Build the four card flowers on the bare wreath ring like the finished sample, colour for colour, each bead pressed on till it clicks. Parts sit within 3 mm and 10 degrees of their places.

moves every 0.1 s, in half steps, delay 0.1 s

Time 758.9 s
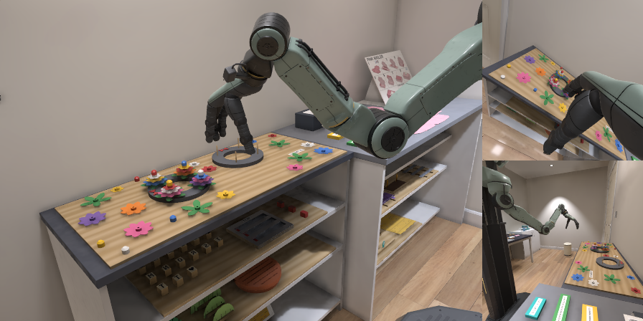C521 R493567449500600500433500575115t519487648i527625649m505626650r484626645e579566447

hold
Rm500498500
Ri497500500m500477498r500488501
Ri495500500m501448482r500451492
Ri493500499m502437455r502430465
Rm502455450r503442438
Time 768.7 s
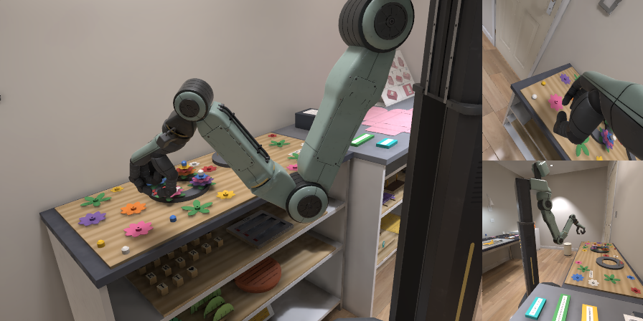C521 R449596442500600500411500546007t522538629i524575630m508552590r487548580e534601440

R538534596502508499500
R538532596502508499500
R538532593503506500500
R537530589503506500500
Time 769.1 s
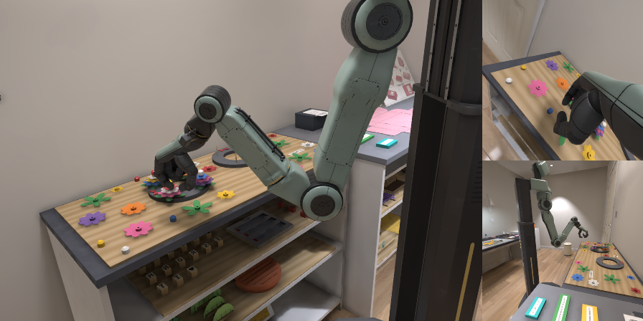C521 R457603463500600499414500551007t522537629i524575631m508552590r487548580e546605448

R535528578500506500500
R523520554500504500500
R515512531502504499500
R506504513
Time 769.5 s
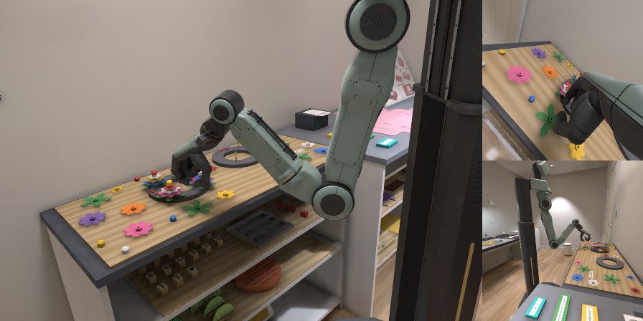C521 R463608477500600499415500553007t522537629i524575631m508552590r487548580e555607451

hold
hold
R500526500
R500554497
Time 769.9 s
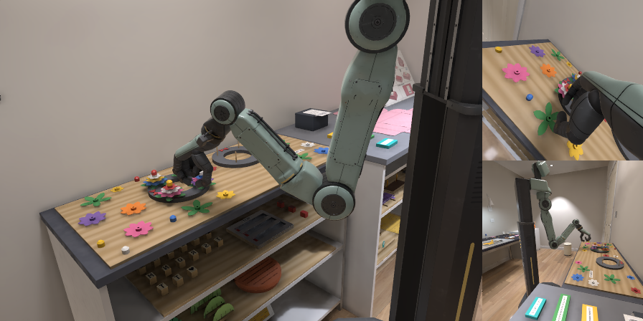C521 R464609479500600500416500554007t522537629i524575631m508552590r487548580e555607451

R500570497
R502572499
R502554499
R500528500
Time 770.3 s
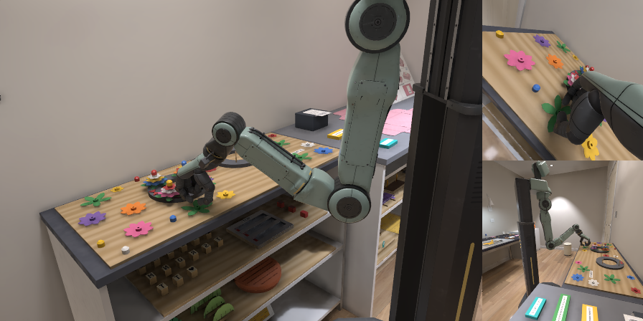C521 R465624479501600500416501554007t522537629i524575631m508552590r487548580e564608449

R500510500
hold
hold
Rt500503500i500498500
Rt500506500i500495500
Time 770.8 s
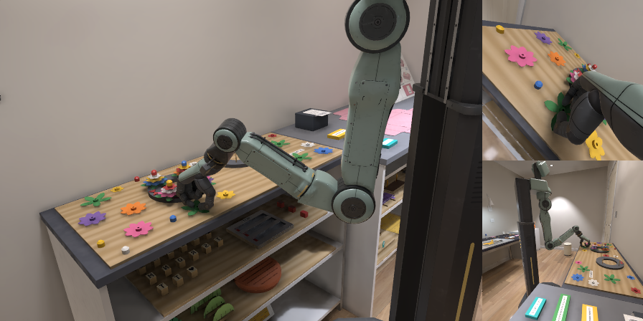C521 R464626479501600500416501554007t522537629i524575631m508552590r487548580e566608448

hold
Ri500496500
Rt500499499i500498499m500500499
Rt501502498i501496498m500500497r500500497
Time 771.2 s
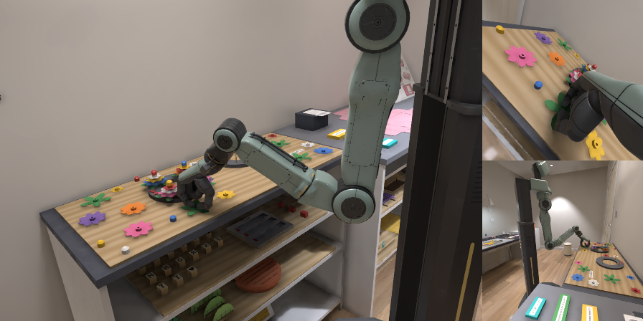C521 R464626479500600500416500554001t522542629i524571631m508552590r487548580e566608448

Rt501504497i501495497m500499496r500500496
Rt501503498i501497498m500500496
Rt500503499i500497499m500500496r500500497
Rt500502499i500498499m500500496r500500497
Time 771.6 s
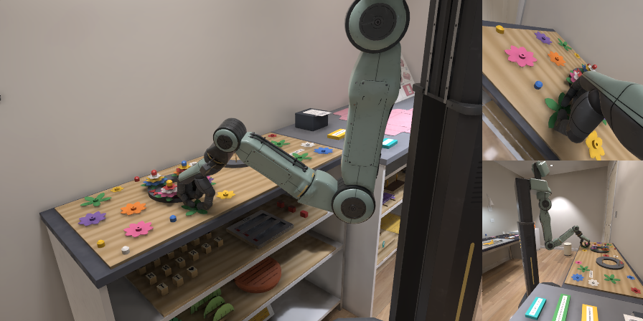C521 R464626479500600500416500554000t523541628i524570630m508552586r487548576e566608448

Rm500500497r500501497
R500496500m500501498
R500482500r500501499
R502464506500498500500
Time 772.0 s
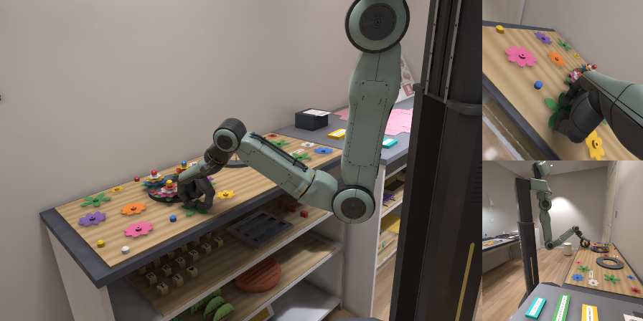C521 R464626479500600500416500554001t522541628i524570631m508552582r486549573e566608448

R507442524500494500500
R516428547500490500500
R526436572500488500500
R531454590500488500500t500503499i501497499m500500499r500500499
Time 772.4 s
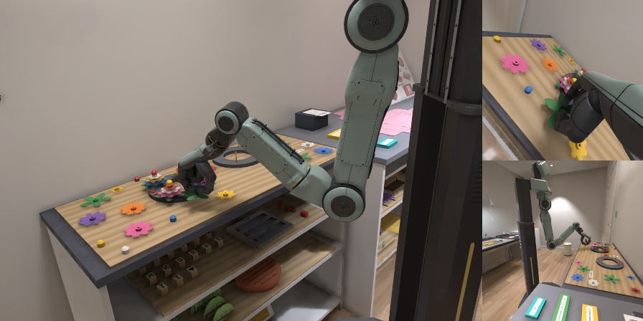C521 R466614484500600500414500550001t522541628i524570631m508553581r486550572e560608450

R534472601500488500500t500504499m500500498r500501498
R536484604500488500500i501496498m500500497r500501497
R536492604502488499500t500505498m500501497
R536498604502486499500i500495497m500501497r500501498
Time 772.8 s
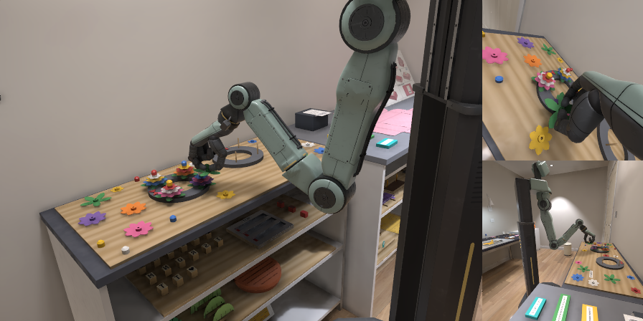C521 R474607505499600499409500542001t522542629i525570631m508553579r486551570e555606459

R538500603502486499500r500501498
R536500604500488500500i501494497
R536500604500488500500t500506497
R536500604502488499500
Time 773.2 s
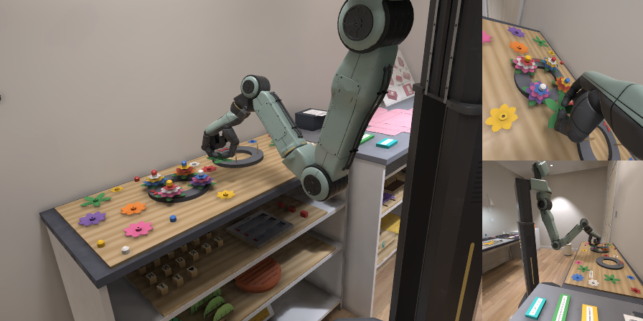C521 R482607528500600499405500532002t522542629i524570631m508554576r486552568e553604471

R535502602502490499500
R533506596502490499500
R527512574502492499500
R519516548503496500500
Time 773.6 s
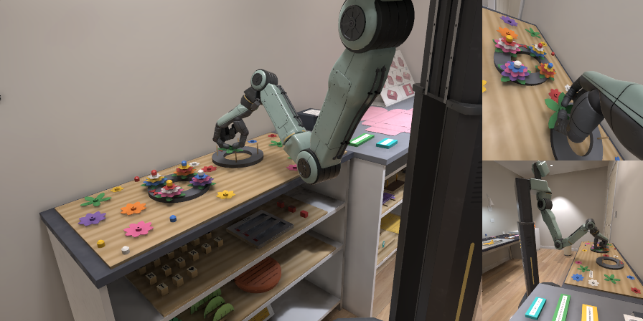C521 R489607551500600499403500523002t522542629i524570631m508554576r486552568e552598486

R509510523
hold
R499500498500500500500t501505498i501495498
Rt500503499i500497499
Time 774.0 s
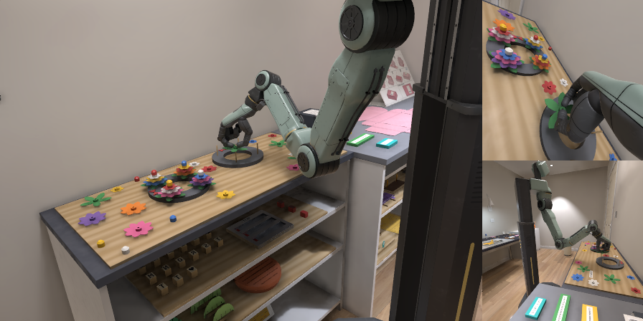C521 R492609558500600500402500521002t522542629i524570631m508554576r486552568e553597489

R500500500m500499502r500499502
Rm500499503r500499503
R502504499500504500500m500499504r500499503
R502508499500506500500r500499502
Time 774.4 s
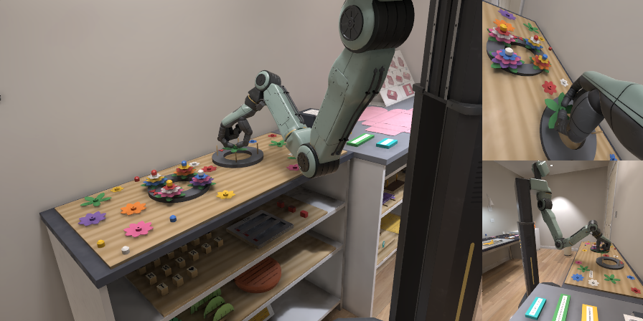C521 R492610558500600500402500521001t522542629i524570631m508553578r486551569e553597489

R502510499
R500510500
R500510500
R500510500
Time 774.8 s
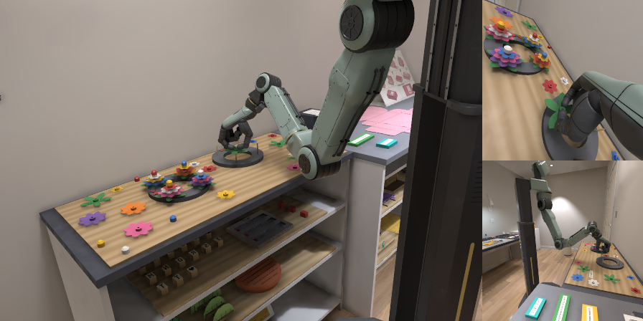C521 R492612557500600500403500524001t522542629i524570631m508553580r487550571e553598488

R500510500
R500512500r500500501
R500512500
R500510500i501496498
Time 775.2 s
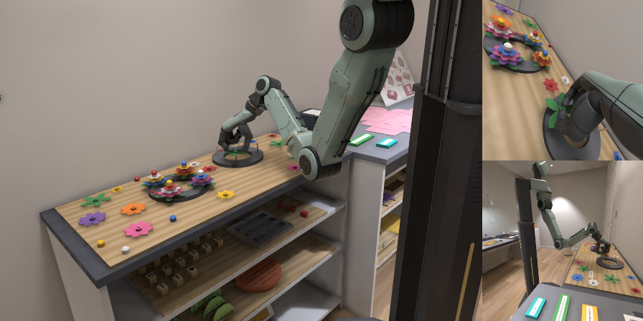C521 R492614557500600500403500524001t522542629i524570631m508553580r487550571e554598487

R500510500m500500499r500500499
R502510499
R502510499
R500512500m500501499r500501499
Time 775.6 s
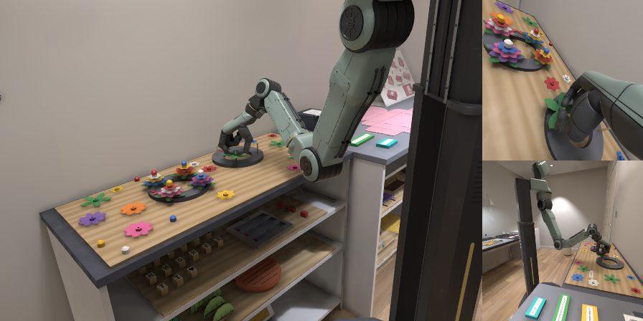C521 R492616557500600500403500524001t522542629i524570631m508553580r487550571e554599486

R500512500t501504498r500501498
R500510500i501495497m500501498
R500510500m500500498r500501498
R500510500m500500498
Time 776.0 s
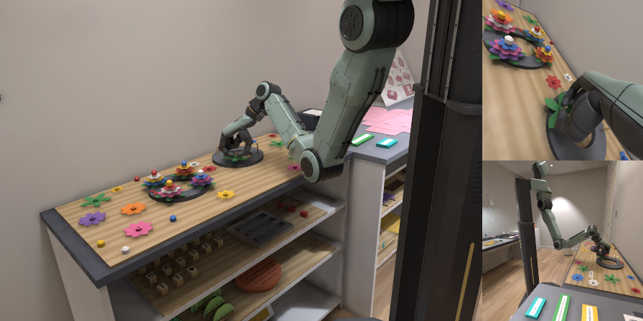C521 R492619557500600500403500524001t522542629i524570631m508554578r486551569e554599485

R502510499t500505498
R502510499r500500499
R500510500i501494497m500500499
R500510500t500504498i500495498
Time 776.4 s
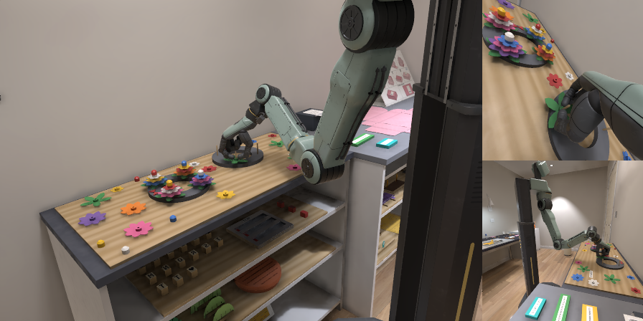C521 R492621557500600500403500524001t522542629i525571631m508554577r486552568e555600484

Rt500501499i500498499
Rt500499500i500501500m500500501r500500501
hold
Rt500499500i500502500
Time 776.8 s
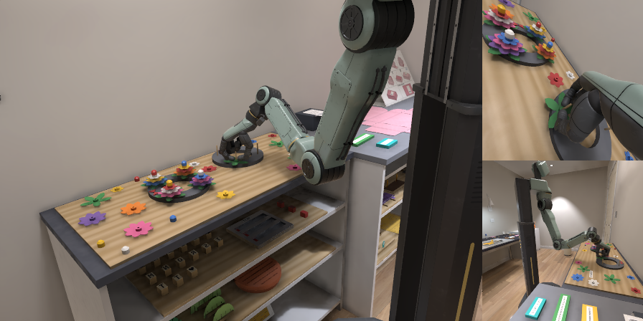C521 R492622557500600500403500524001t522542629i524571631m508554576r486551568e555600484

Rt500496500i500504500m500499504r500499504
Rm500499508r500498507
Rm500499509r500497508
Ri499501500m500500507r500499506
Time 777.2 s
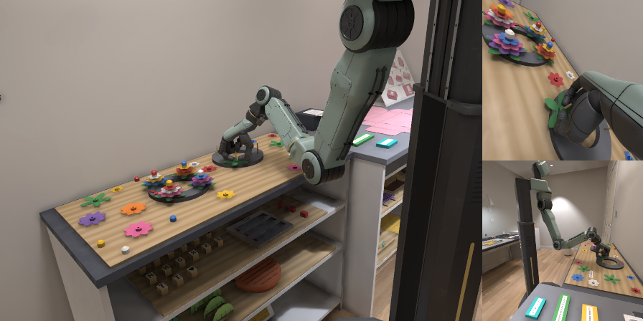C521 R492622557500600500403500524005t522539629i524574631m508553579r487551571e555600484

Rm500500505r500499504
hold
hold
Rr500500501
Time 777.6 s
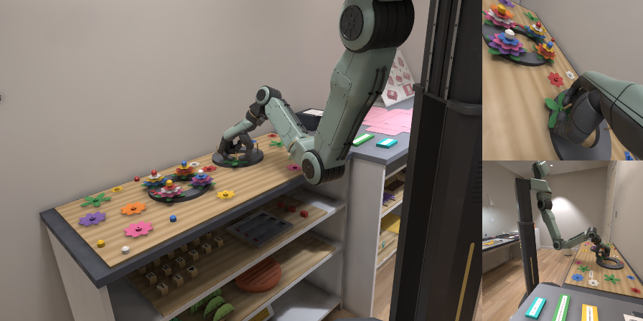C521 R492622557500600500403500524007t522537629i524575631m508552588r487548579e555600484

R500496500
R500476500
R502450499
R508426501500504500500
R523418506500510500500
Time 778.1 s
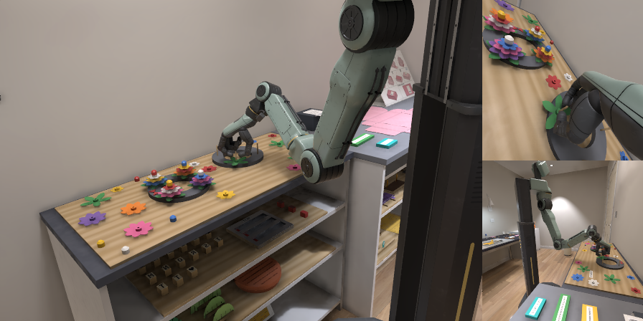C521 R492619557500600500403500524008t522537629i524575631m508552589r487548580e554599485

R557442509499518498500
R588472514499526498500
R604492516500532500500
R606498516500536500500
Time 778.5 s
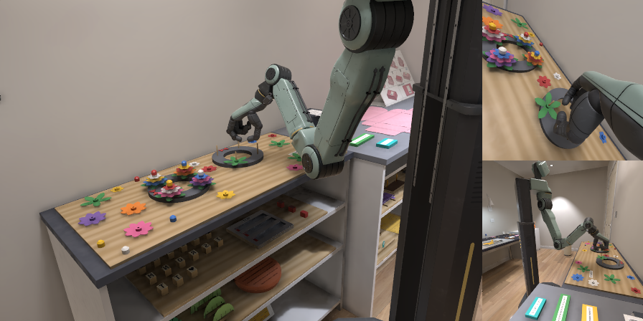C521 R504604559500600500407500536008t522537629i524575631m508552589r487548580e557598488

R604502516499536498500
R602504517499536498500
R605506517499536498500
R605510517499536498500
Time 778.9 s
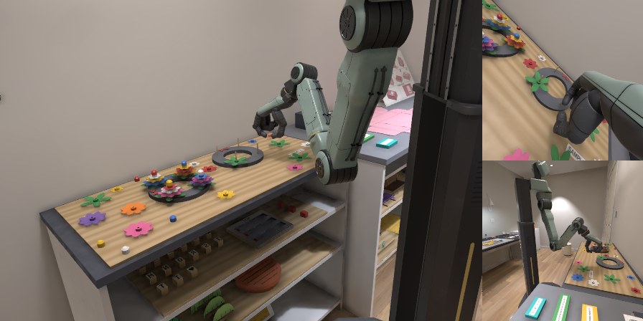C521 R526604563499600500420499560008t522537629i524575631m508552589r487548580e565601483

R599524516499534498500
R587542513499532498500
R557554509500526497500
R528554505500518497500
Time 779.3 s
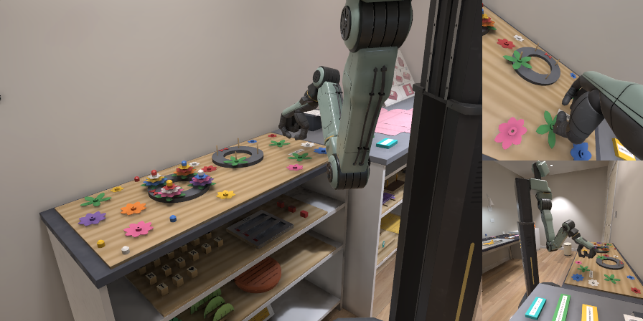C521 R548609566499600500438500578008t522537629i524575631m508552589r487548580e572604478

R510534500
hold
R500502500502502499500
hold
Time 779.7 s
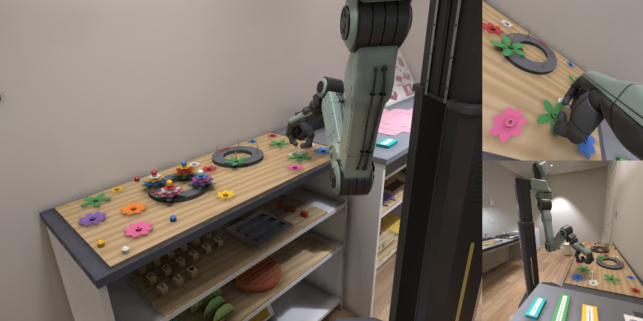C521 R552616567500600500444500583008t522537629i524575631m508552589r487548580e572605472

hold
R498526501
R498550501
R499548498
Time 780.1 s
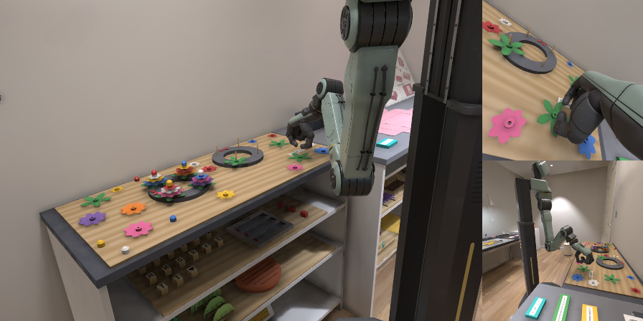C521 R551618567500600500445500584008t522537629i524575631m508552589r487548580e572605471

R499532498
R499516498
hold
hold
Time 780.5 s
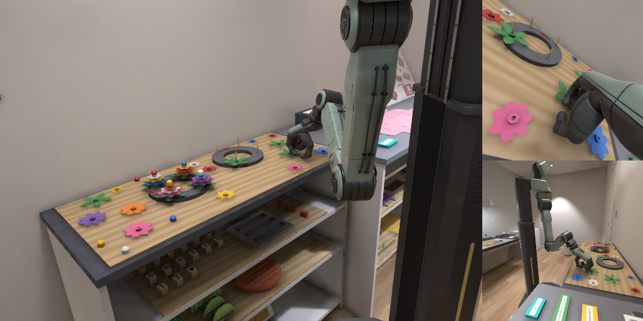C521 R551626567500600500445500583008t522537629i524575631m508552589r487548580e572606467

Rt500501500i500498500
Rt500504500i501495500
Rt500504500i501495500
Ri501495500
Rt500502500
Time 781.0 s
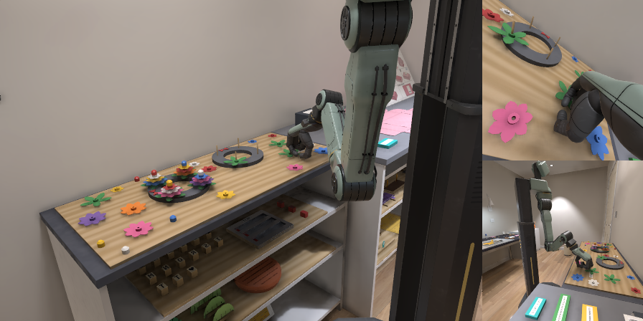C521 R551626567500600500445500584002t522541629i524571631m508552589r487548580e572606467

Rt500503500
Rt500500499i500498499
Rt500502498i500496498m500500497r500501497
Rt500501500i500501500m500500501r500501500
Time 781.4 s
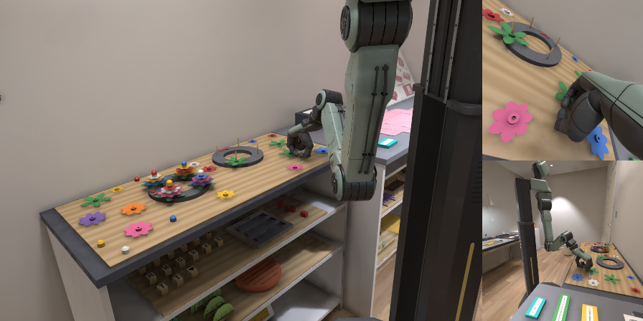C521 R551626567500600500445500584000t522543629i525568631m508552589r487548580e572606467

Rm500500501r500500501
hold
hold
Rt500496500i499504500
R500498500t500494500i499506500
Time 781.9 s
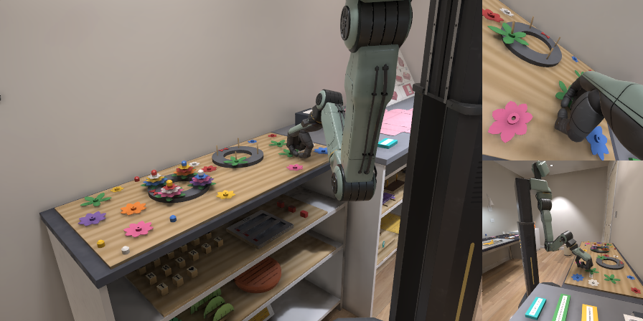C521 R551626567500600500445500584000t522544628i525569631m508552589r487549580e572606467

hold
R500496500
R500480500
R500462500
